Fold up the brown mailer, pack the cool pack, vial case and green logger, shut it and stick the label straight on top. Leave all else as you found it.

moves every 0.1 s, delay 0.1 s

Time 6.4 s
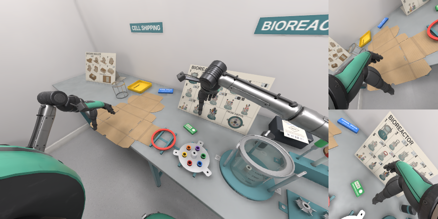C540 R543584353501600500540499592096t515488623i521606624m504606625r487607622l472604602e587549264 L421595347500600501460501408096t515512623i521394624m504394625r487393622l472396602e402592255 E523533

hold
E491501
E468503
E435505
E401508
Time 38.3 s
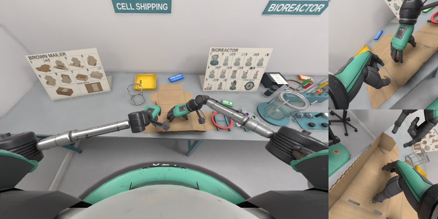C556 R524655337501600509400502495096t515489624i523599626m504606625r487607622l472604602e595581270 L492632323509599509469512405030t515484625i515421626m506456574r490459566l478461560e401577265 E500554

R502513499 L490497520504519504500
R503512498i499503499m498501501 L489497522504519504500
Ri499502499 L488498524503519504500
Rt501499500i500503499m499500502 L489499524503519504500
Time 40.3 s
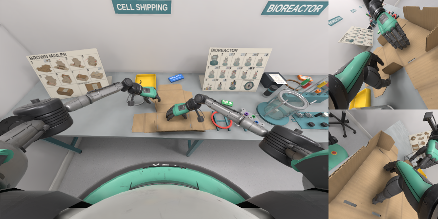C556 R523656338497599510400498494096t515488623i521606624m504606626r487607622l472604602e591582273 L485644364516597518402518492032t515485625i515421626m506456574r490459566l478461560e418569289 E500554

hold
Rt502499500
R502512499m497504500 L499501501
hold
L500501502t500494500i500504500
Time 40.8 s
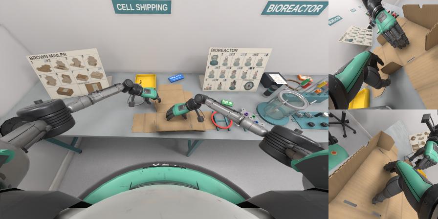C556 R523656338497599510400498494096t515488623i521606624m504606626r487607622l472604602e591582273 L485645364516597518402518492032t515485625i515421626m506456574r490459566l478461560e419569289 E500554

L502502503t500493500i500505500
Rt502498499 L504502504i500505500
L505502503t500495500i500506500
L506501502t500496500i500506500
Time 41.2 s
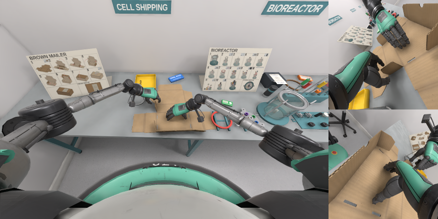C556 R523656338498600510400498494096t515488623i521606624m504606625r487607622l472604602e591582273 L486646364516597518402517492024t515479625i515425626m506456574r490459566l478461560e420570289 E500554

L505501502t500496500i500506500
L505502502t500496500i500506500
Rt502500500m496503501 L504502502t500495500i500506500
L503502501t500495500i500506500
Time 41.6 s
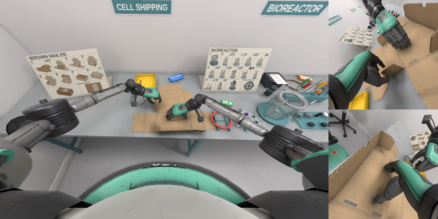C556 R523656338498599510400498494096t515488622i521606624m504606625r487607622l472604602e591582273 L488646364516597518402517492016t515475625i515432626m506456574r490459566l478461560e422570290 E500554

Rt502501500 L502501501t500495500i500506500
Rt502502500 L502501501t500495500i501507500
L500502502t500495500i501507500
Rt504503501 Lt500495500i501507500
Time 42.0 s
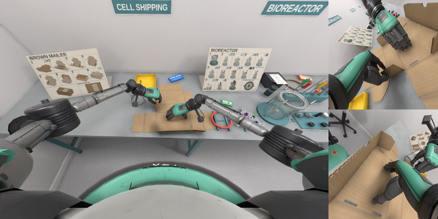C556 R523656338498600510400498494096t515488622i521606624m504607625r487607622l472604602e591582273 L490646364516597518402517492007t515469625i516439626m506456574r490459566l478461560e422570290 E500554

Rt505504501 Lt500494500i501507500
Rt503504501 L498501501t500494499i501506499
L497502501t500494499i500504499
Lt500497499i500503499
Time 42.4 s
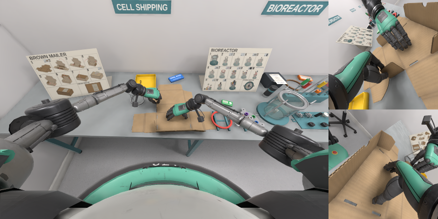C556 R523656338498600510400499494096t516488622i521606624m504607625r487607622l472604602e591582273 L489646364516597518402517492000t515463625i517447626m506456574r490459566l478461560e422570290 E500554

Rm497502502 L498501502t501485495i502516494m500500499r500500499l501499498
L498499500501500500500t503473488i505528486m500500497r500500497
L498494494506499502500t505466483i508534480l501500497e478492495
Rm497501501 L499489487510498503500t505467482i507532480m500500497r500500497l501500497e467487492
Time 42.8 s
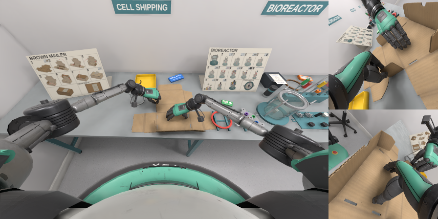C556 R523656338498600510400498494096t516489622i521606624m504607626r487607622l472604602e591582273 L488646364516597519402517492000t515462624i517449625m506456573r490459564l479461558e421570289 E500554

L500488481511498502500t505467482i507533480m500500497r500500497e467485490
L501489479510499502500m500500497r500500497l500500498
L502492478510499502500t505467483m500500497r500500497l500500498
Rt501503500m497498501 L503494478510499502500
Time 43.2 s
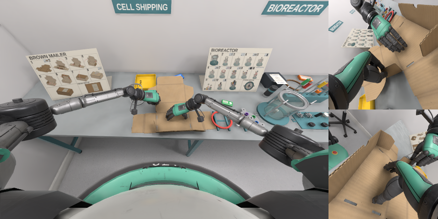C556 R523656338498600509400499494096t516489622i521606624m504610625r487607622l472604602e591582273 L488642357511593534401514491000t515461624i517450625m506456569r490460561l479461555e409564286 E500554

Rm497497501 L504497477509499502500m500500497r500499497l500499498e485492493
Rm497496501 L504499478508499502500e487511482
Rm498495502 L504503478508499502500e489527472
Rm498493502 L503507478509499502500m500499497r499499498l500499498e492532467
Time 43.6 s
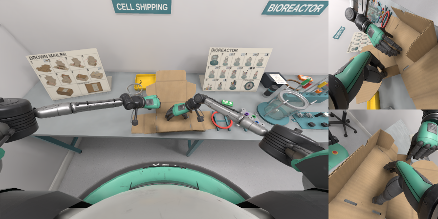C556 R523656338499600509400500494096t516490622i521606624m503611624r487607622l472604602e591582273 L489641347507587549401512492000t514460624i517449625m506456565r490459558l479460553e401566278 E500554

Rt500502501 L501511480508499502500e496530469
Rm498492503 L501514485506499502500
Rm498491503 L500513491503499502500
Rm499491503 L499511496
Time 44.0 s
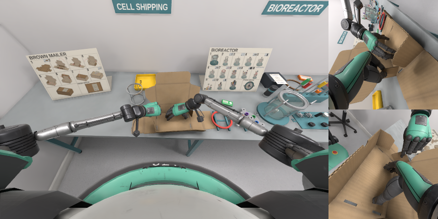C556 R523656338499600510400499494096t515489622i521606624m503610624r487607622l472604602e591582273 L490643341505581559401512492000t513460624i517449625m506455563r490458556l478459551e400574269 E500554

Rm499490502 Lt508468483r500499500l500499500
Rm500490502
Rm500489502 L499507502
L499507501
R504509499m500488503 L500507499
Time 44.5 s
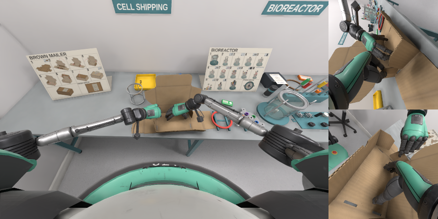C556 R523656338499600510400499494096t515488622i521606624m503609625r487607622l472604602e591582273 L490644340504580560401511492000t513460623i517449625m506455563r490457556l478458551e400576267 E500554

R504508499 L500507497
R504507500499501497500m501487503 L500507496
R500506500 L495506497
R491506501m501486502 L486506499t509468484
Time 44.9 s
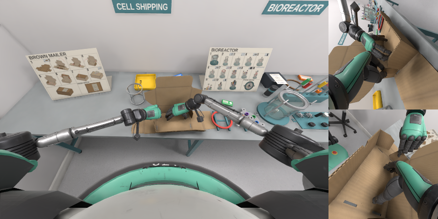C556 R523656338499600509400499494096t515489623i521606624m503609625r487607622l472604602e592582273 L490644339504580560401511492000t513460623i517449625m506455563r490457556l478458551e400576266 E500554

R484506501 L479505502
R480507501t500498501m499493502 L476505503
R478507502m498501502 L474505504499500501500
R478508502t499497500m498507501 L473505504t511467483
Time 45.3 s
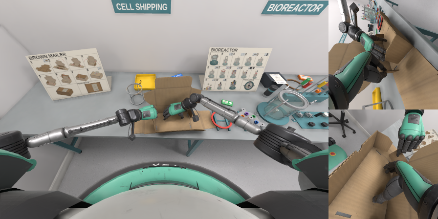C556 R516656339499600509400499495093t516491623i521606624m505591626r487607622l472604602e587583275 L483645339504580560401511492000t512460624i517450625m506455563r490457556l478458551e395573265 E500554

R478508501500501497500m498511501 L473505504499500501500
R478508501m499515501 L473505504
R477508501499501498500m499517500 L473506505
R477508501m500519500e481499509 L473506505498500502500
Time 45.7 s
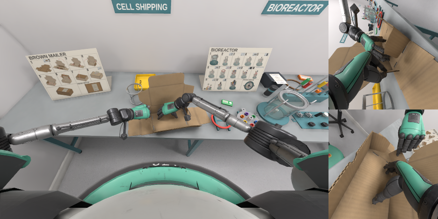C556 R505656340499600510400500496096t515488623i521606624m503593626r487607622l472604602e579584278 L472644340506580560401512493000t511461624i517450625m506455563r490457556l478458551e390564266 E500554

R481508500m500521499 L477506505t513466482i507532481
R490507500m500520499 L484506505
R497507499m501516498
hold
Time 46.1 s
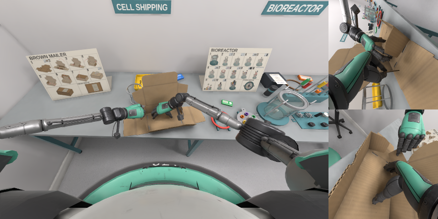C556 R499656341499600509400499496096t515488623i521606624m503609625r487607622l472604602e576584280 L466645341506580559401512494000t512461624i517450625m506455563r490457556l478458551e388559268 E500554

Rm502503499
R500501499m501500500
R500495499500500498500m501497501
R503491501500498499500t501501500m501492501 Lt514466482i507531481
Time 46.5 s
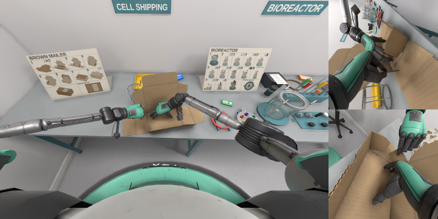C556 R499656340500600509400501496096t514487623i520606624m504618624r487607622l472604602e575584280 L466645340506580559401512494000t511461624i517450625m506455563r490457556l478458551e388559268 E500554

R510492503500494500500m500491501
R515496505500490500500m500492501
R518499506500489500500
R514502505500491500500 L496506502
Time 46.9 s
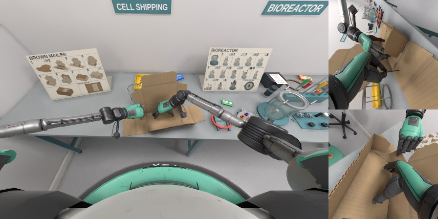C556 R503654341500600509401501488096t515488623i521606624m504608625r487607622l472604602e577582281 L466645340506580559401512494000t512461624i517450625m507455563r490457556l478458551e388559268 E500554

R507508503500495499500
R501513501 Lt515466481i507531482
R500514500
R501514499 L501507500500497501500
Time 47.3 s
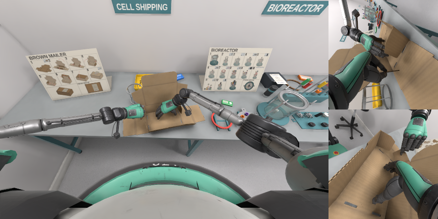C556 R506656343499600509402501479096t515488623i521606624m505606625r487607622l472604602e575582282 L466645340506580559401512494000t512461624i517450625m507455563r490457556l478458551e388559268 E500554

L507507498499493501500
L510508496499490502500
Rm499501502 L512511496499489502500
L513514497499489501500
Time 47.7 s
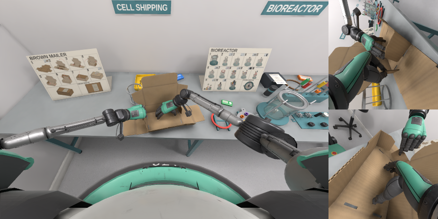C556 R506656343497599510402499479096t515488623i521606624m505606624r487607622l472604602e575582282 L470645339502580560402512487000t513461624i517450625m506455563r490457556l478458551e390568261 E500554

L509513499499492501500
Rm499501502 L502510501t513467483
hold
hold
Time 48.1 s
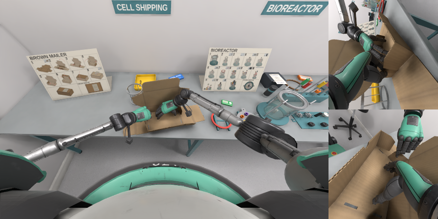C556 R506656343497599510402499479096t515488623i521606624m504606624r487607622l472604602e575582282 L474646338495580560403511477000t515460623i517449625m507455563r490457556l478458551e394578254 E500554

Rm499502503 L497509499505499496500
Rt501501500 L497511496510499492500t512472487i506527486
Rt501502500 L498517495509499493500t512476489i505523489
Rt501503500 L499523495505499496500t512479491i504521490
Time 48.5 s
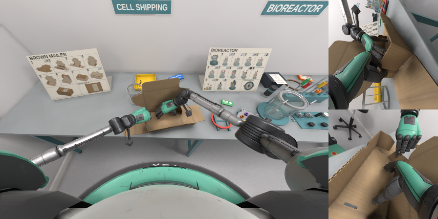C556 R506656343496599510402498479096t515488623i521606624m505606626r487607622l472604602e575582282 L474646338500574567404520478000t515460624i517449626m507455563r490457556l478458551e396582248 E500554

Rt501504501m498502501 L500527498t503482493i504521491
L501526504t503484493i504520491
L500521509t503485494i503519492
Rm499503501 L498518513t506485495i503517493
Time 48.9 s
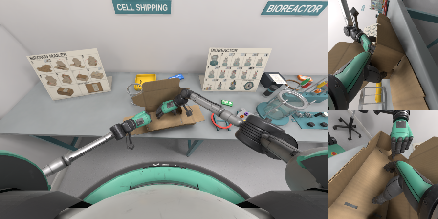C555 R507656343496599510402498479096t515489622i521606624m504606626r487607622l472604602e575582283 L475652338503570571405525479000t511460623i517449626m507455563r490457556l478458551e400587243 E500554

Rm499503500 L496515512
Rt502502500 Lt506486495i501516493
Rt503502500m502502500
Lt506486496
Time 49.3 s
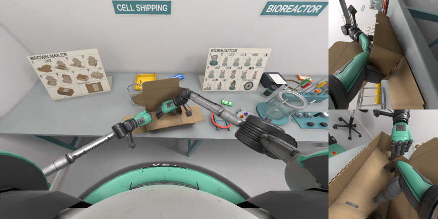C555 R506656344497599510402499479096t514490623i521606624m502606625r487607622l472604602e575582283 L476652340503570571406525479000t510461623i519449626m506454562r490457556l478458551e401588246 E500554

hold
Rm503502501 L494515507500499501500
Rt503501501m503501501 L494515507502499502500i498514494
L493515508504500502500
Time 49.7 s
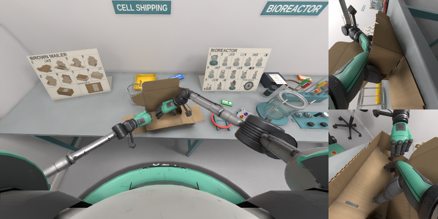C555 R506656344497599510402499480096t515490622i521606624m502607625r487607622l472604602e575582283 L476652340503568573406526479000t511462624i521450625m506454562r490457556l478458551e402589244 E500554

Rm503501501 L493515508505500502500
L492514508506499503500
Rm503501501 L492515509506499504500
Rt503501500m503501501 L492516508506499503500
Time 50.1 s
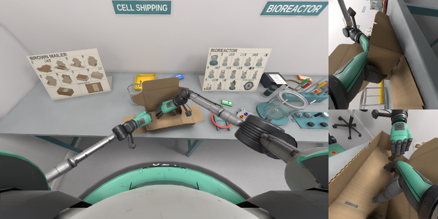C555 R506656344497599510402499480096t515490623i521606624m503607625r487607622l472604602e575582283 L476652340502564577405526481000t513462624i517449625m506454562r490457556l478458551e404590242 E500554

Rt503502500
Rm504501501
Rt503501500
hold
hold
Rm504500502
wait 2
Rm504500501
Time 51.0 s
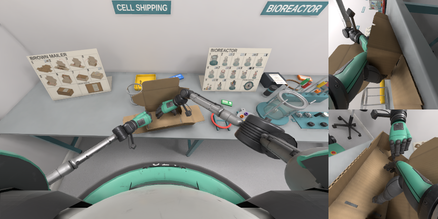C555 R506656344497599511402499480096t516490623i521606624m504607625r487607622l472604602e575582283 L475652340501563578405525481000t514462624i517449625m506455562r490457556l478458551e405591240 E500554

Rt501501501
Rm504499501
hold
Rt501502500
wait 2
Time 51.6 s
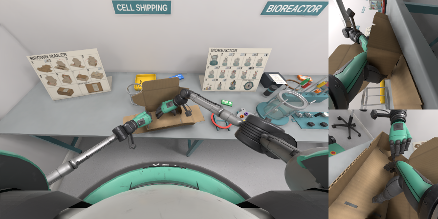C555 R506656344497599511402499480096t516490623i521606624m504606625r487607622l472604602e575582283 L475652340501563578405525481000t514462624i517449625m506455562r490457556l478458551e405591240 E500554

Rt501503501
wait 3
Rt500503501
hold
hold
Rt500502500
hold
R500506498t499505502i500493502m501495500r500496500l500497502
R500486496t499504502r500495500
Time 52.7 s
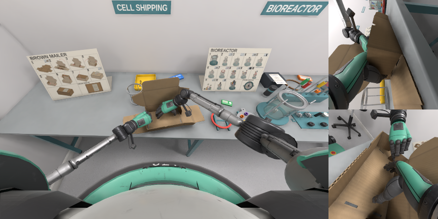C555 R506656344497599510402499480096t516491623i521606624m504607625r487607622l472604602e575582283 L475652340501563578405525481000t514462624i517449625m506455562r490457556l478458551e405591240 E500554

R502467497498501497500m500494500l500497502
R506463499498508499500i500499500m499500500r500496500l500498501
R511473499497514501500t500507501i500497501m499500500
R513479499497517502500t500499500i500501500e527494491
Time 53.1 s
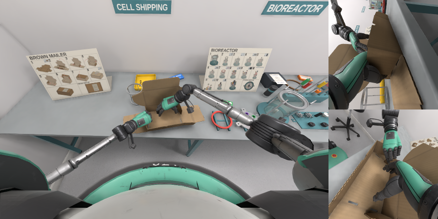C556 R509644341500600508401501488092t515494625i521599625m504602625r488601622l472600605e583580281 L475652341501563578405525481000t513462624i517449625m507455562r490457556l478458551e405591240 E500554

R513481500497518502500t500504501i500497501m500497500
R512481501497518502500t500509501i500494501m500495500
R512481501497518502500t500518502i500491501m500494500
R513481500497518501500i500493501
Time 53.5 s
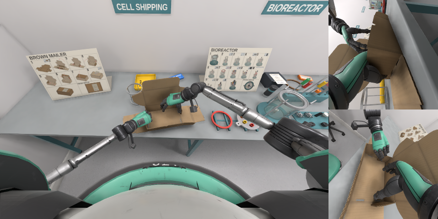C556 R514635340498600505401497515080t515502626i521595627m504599625r488600622l472598605e594577277 L475652340501563578405525481000t513462624i517449625m506455562r490457556l478458551e405591240 E500554

R514483498496518501500t500489498i500506499m500502500
R515487496497518502500m500503500
R517493491497518502500
R519500485497518503500
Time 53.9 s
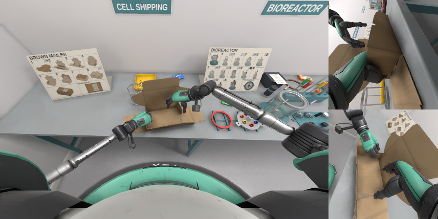C556 R521628338497600502409496541086t515498625i521598626m504599625r488600622l472599605e602575271 L475652341501563578405525481000t513462624i517449625m506455562r490457556l478458551e405591240 E500554

R521505481498518503500
R523507480498518502500
R523507480498519502500
R522508479498519503500
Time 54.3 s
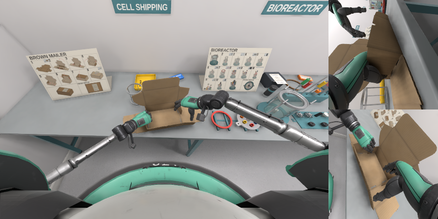C556 R530629329493600501424494564090t515494625i521599626m504599625r488600622l472599605e612572259 L475652341501563578405525481000t513462624i517449625m507455562r490457556l478458551e405591240 E500554

R522507479498518503500
R522507480497518503500
R522507480497518502500
R522508479498518502500
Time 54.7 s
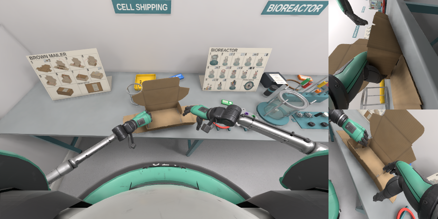C556 R540631319488599502445492583090t515494625i521599626m504599625r488600622l472599605e620566246 L475652341501563578405525481000t513462624i517449625m507455562r490457556l478458551e405591240 E500554

R522507479498518502500
R522508480498518503500
R518514483498516502500
R510532492498509501500
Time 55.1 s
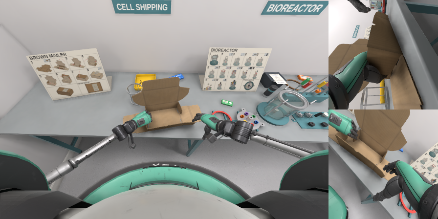C556 R550635309485599503469492595090t515494625i521599626m504599625r488600622l472599605e625558236 L475652341501563578405525481000t513462624i517449625m506455562r490457556l478458551e405591240 E500554

R503541500
R499527502
R499509502
hold
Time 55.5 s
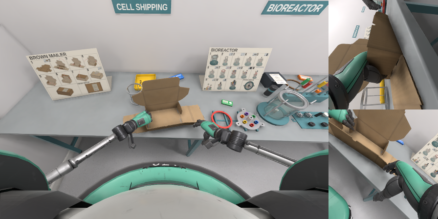C556 R551646308485599503473493596090t515494625i521599626m504599625r488600622l472599605e622564232 L475652341501563578405525481000t513462624i517449625m507455562r490457556l478458551e405591240 E500554

hold
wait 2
R499501504
R499501505
R499501504500500500500
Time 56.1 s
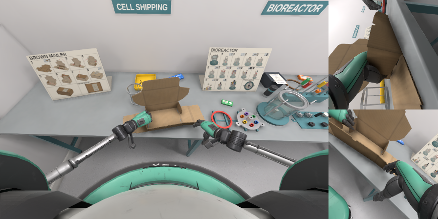C556 R551647308485599503473493596090t515494625i521599626m504599625r488600622l472599605e622565232 L475652341501563578405525481000t513462624i517449625m507455562r490457556l478458551e405591240 E500554

hold
hold
R498500514t500501500m500498500l500498501
R495500526t500506500i500495500m500493500r500494500l500493503
R492498533500501500500t500511500i500490500m500488500r500489500l500489504
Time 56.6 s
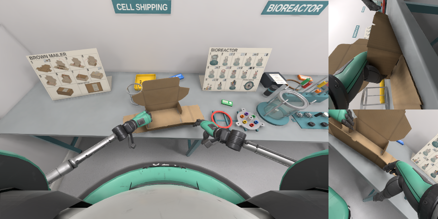C556 R551647310485599503473493596089t515494625i521599626m504599625r488600622l472598606e622566233 L475652341501563578405525481000t513462624i517449625m507455562r490457556l478458551e405591240 E500554

R490497534t500511500m500488500r500489500l500489503
R486498532t500510499i500491499m500488500r500489500l500490501
R481499530t500510499i500492499m500488500r500489500l500488500e484517522
R478500524t500510500i501491500m500488500r500489500l500489500e483517519 L494515505505500502500
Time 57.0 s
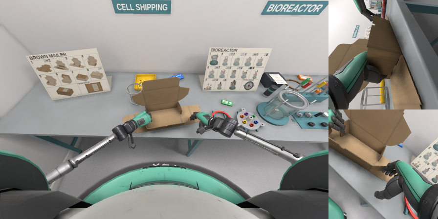C556 R547645323485599503474493596064t515507625i520587626m504585625r488587622l472585610e617573240 L475652341501563578405525481000t513462624i517449625m507455562r490457556l478458551e405591240 E500554

R476500518t500511500i501488500m500488500r500488500l500489500 L493515505506500502500
R477501511t500511500i501488500m500488500r500488500l500489500 L493515505507499502500
R479500506t500510500i500487500m500490500r500487499l500495500 L493516505508499503500
R481501502t500510500i500495500m500495500r500494499l500495500 L493516505509499503500
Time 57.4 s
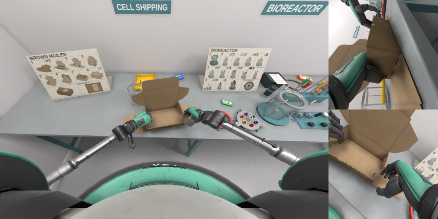C556 R537645330485599504474493596037t515519624i521573626m504570625r488573622l472571609e610581247 L475652341501561579405525482000t514462624i517449625m507455562r490457556l478458551e405592239 E500554

R483501501t500508500i500494500m500497500r500495500 L493517505509500503500
R485501499t500503500r500498500 L493518505509500502500
R485501499t503501500i500498500 L493518505510500503500
R485501498t507508499i500496499m500498499
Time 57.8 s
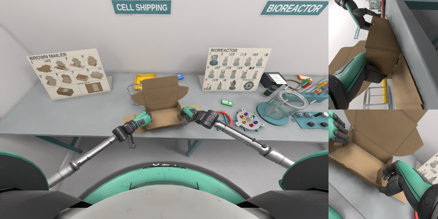C555 R531645330485599504474493596024t509526624i521565626m504564625r488565622l472566610e605584248 L475651341501559581405525483000t515462624i517449625m506455562r490457556l478458551e406593238 E500554

R485501497t510514498i500493498m500497499 L493519504
R485501496t512516497i500492498m500495499r500497500l500498500
R486501497m500497499r500499500l501500500
R487501497t513512498i500497499m500497499r500493500l501493500
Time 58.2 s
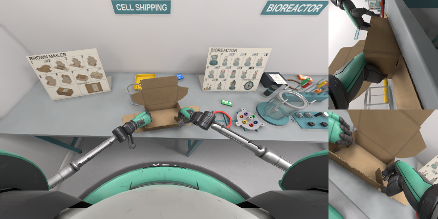C556 R527645329486599504474493596016t503529623i521560625m504561624r488564621l472566610e603586247 L474651342500557582404524483000t514462624i517450625m506455562r490457556l478458551e407593237 E500554

R490501498t510504501m500499500
R489501498t509500502i500501500m500500501 L495517503507499501500
R490501498t509499502m500501501
R490501498t510500501i500502501
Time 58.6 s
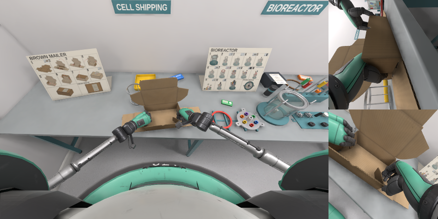C556 R525645327485599504474493596010t504533622i521558624m504559624r488557622l473559610e602587247 L474652342500557583404524483000t514462624i517449625m506455562r490457556l478458551e407593237 E500554

R490499499t511500501i500502501m500501500
R491490500t511500501i500502501
R492480501t512501501
R494475501i500501500
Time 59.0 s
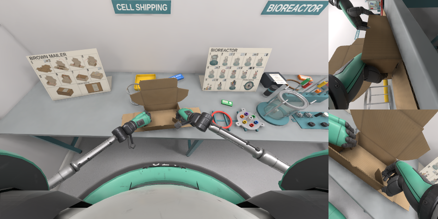C556 R524642327485599504474492596015t503530622i521561625m504560625r488557621l473559609e603587247 L474652342501556583404524484000t514462624i517449625m506454562r490457556l478458551e407593237 E500554

R495475502t511501501i500502500m500503500r500502500l500501500
R497484502499500500500r500507500l500507500
R499494501
Rt506498502
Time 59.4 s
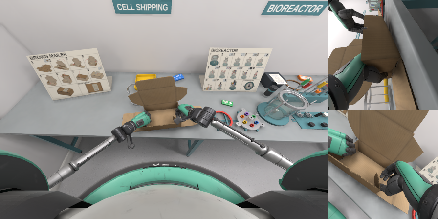C556 R523634327485599504474493596015t511532623i521562625m504562625r488560621l473562610e604586249 L474652341501556583404524485000t514462624i517449625m506454562r490457556l478458551e407593237 E500554

hold
Rt501499501m500501501
hold
hold
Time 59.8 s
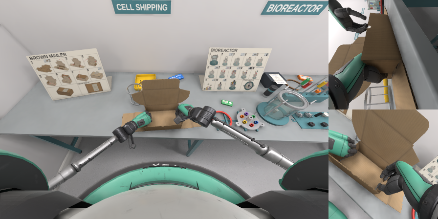C556 R523634327485599503474493596018t516530625i521563625m504563625r488563621l473565610e604586249 L474652342499556583404524483000t514462624i517450625m506454562r490457556l478458551e408594237 E500554

hold
R488503485506504500500
R476505468513508501500e487517466
R470504459515510501500e481521457
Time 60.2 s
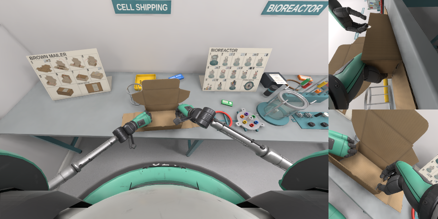C556 R521634324485599507476490597018t516530625i521563625m504564626r488564621l473566610e603587246 L475652341499556583404524483000t514462624i517450625m506454562r490457556l478458551e408594236 E500554

R470505462516510501500e475520456
R467514475517507501500
R463522489517503502500
R464525500515501502500
